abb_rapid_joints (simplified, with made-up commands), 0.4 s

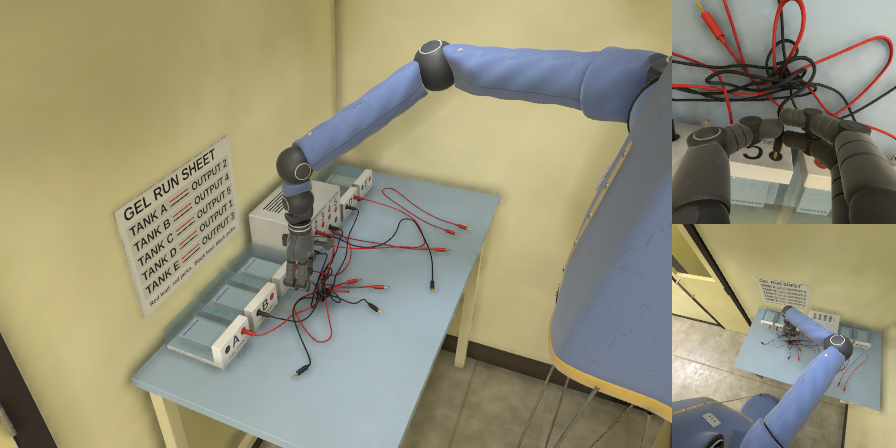R joints 84 23 -111 83 -65 -3 46, 813 -98 53, 0 1 -100, -25 97 1, 0, tips 0 -13 159, 15 4 160, -15 9 161. Torso joints 907. Base. Camera 136 843 1016, 43 -71 -55, -86 -51 -2
MoveAbsJ [83.9,23.2,-111.5,83.4,-65.4,-3.0,46.3], v10, fine, tool0;
g_MoveTo 0.0;
Set_thumb [0.0,-13.0,158.8];
Set_index [15.2,3.9,160.1];
Set_middle [-15.2,9.2,160.6];
Set_torso [907.4];
Set_base [0.0,0.0,0.0];

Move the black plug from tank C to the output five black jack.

MoveAbsJ [84.6,27.2,-107.0,89.5,-70.3,-4.8,66.5], v150, fine, tool0;
Set_thumb [0.0,-5.9,154.8];
Set_index [15.2,-2.2,157.2];
Set_middle [-15.2,3.1,157.5];
